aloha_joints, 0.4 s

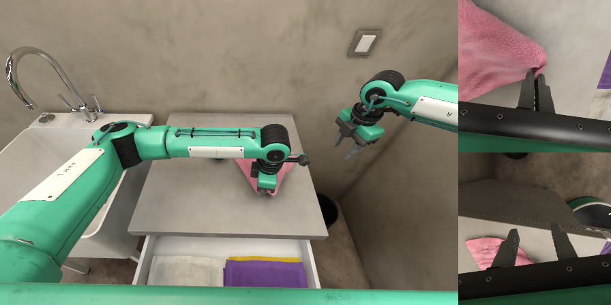R joints 100 62 -105 108 -87 83 -65, 551 -352 1008, 0 0 -100, -94 -34 0, 46. L joints 73 6 -88 100 73 -93 -5, 456 -102 922, 0 0 -100, -99 14 0, 3. Torso joints 672. Base. Camera 134 -2 1461, 66 1 -75, 2 -100 0
[1.274, 0.102, -1.530, 1.742, 1.278, -1.629, -0.087, 0.03, 1.753, 1.081, -1.837, 1.881, -1.527, 1.444, -1.134, 0.42, 0.672, 0.000, 0.000, 0.000]

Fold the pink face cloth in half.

[1.285, 0.234, -1.554, 1.938, 1.298, -1.620, -0.269, 0.02, 1.752, 1.082, -1.837, 1.880, -1.527, 1.444, -1.134, 0.42, 0.673, 0.000, 0.000, 0.000]
